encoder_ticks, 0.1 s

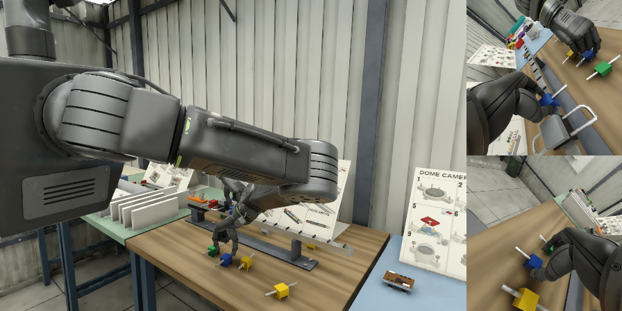R joints 71 35 -104 89 108 -41 -60, 454 -55 47, 0 0 -100, -14 99 0, 26, tips 13 13 105, 13 67 105, 5 36 62, -8 33 56, -18 33 50. L joints 75 16 -92 48 119 -58 -72, 608 45 109, 2 0 -100, -1 100 0, 7, tips 13 -28 103, 12 -58 105, 6 -38 53, -9 -36 47, -18 -35 43. Torso joints 833. Base. Camera -89 -552 454, 75 64 -17, 65 -76 -1
2859,2443,867,3062,3277,1584,1369,26,13,13,105,13,67,105,5,36,62,-8,33,56,-18,33,50,2899,2233,999,2591,3403,1391,1227,7,13,-28,103,12,-58,105,6,-38,53,-9,-36,47,-18,-35,43,833,0,0,2048

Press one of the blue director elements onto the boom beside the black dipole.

2857,2440,870,3053,3283,1580,1362,26,13,12,105,13,66,106,5,36,62,-8,33,55,-18,33,50,2881,2212,1004,2545,3404,1387,1200,0,19,-65,80,24,-10,74,6,-38,52,-9,-36,47,-18,-35,43,833,0,0,2048
